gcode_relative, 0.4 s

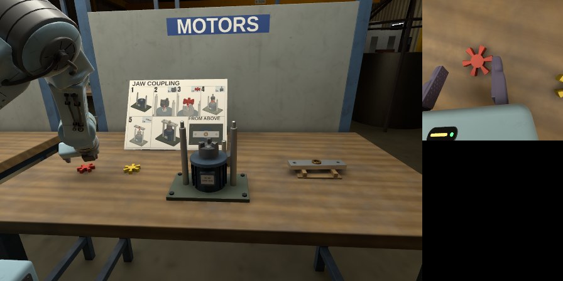R 128 568 53, -29 65 -70, 92 40 0, 69. Base. Camera 582 -136 364, -8 94 -34, 100 7 -2

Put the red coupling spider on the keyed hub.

G91 G1 X-0.2 Y2.7 Z-9.0
